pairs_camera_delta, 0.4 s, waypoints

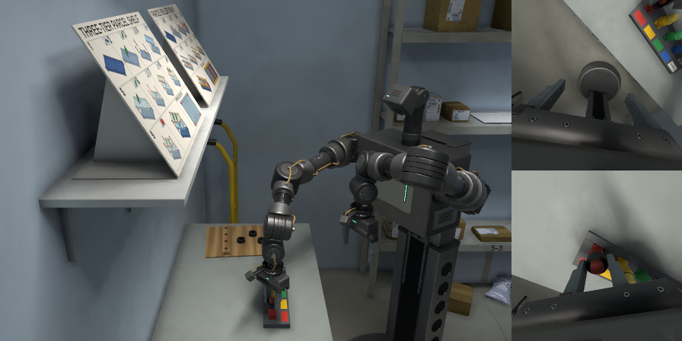R 56 440 1529, 1 93 37, -67 -27 69, 37. L 323 249 1447, 1 93 37, -50 -32 80, 110. Base. Camera 1060, -1 -93 -37

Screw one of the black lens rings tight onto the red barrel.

R: position x=+0 y=+3 z=+1 rotation rx=+0.3 ry=+50.6 rz=+20.4 grip=-6 | L: position x=-1 y=+0 z=+0 | base forward=+0 left=+0 turn_left=+0.0
